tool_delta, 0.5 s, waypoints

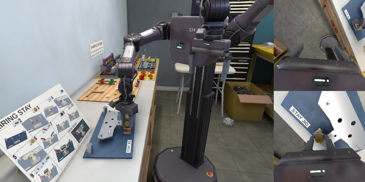R -58 507 781, 0 100 0, -79 0 61, 39. L 246 194 614, 0 100 0, -67 0 74, 110. Base. Camera 1441, -1 39 92, 100 2 0

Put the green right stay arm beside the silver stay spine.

R497504476501501498503 L500500500500500500500 B500500500
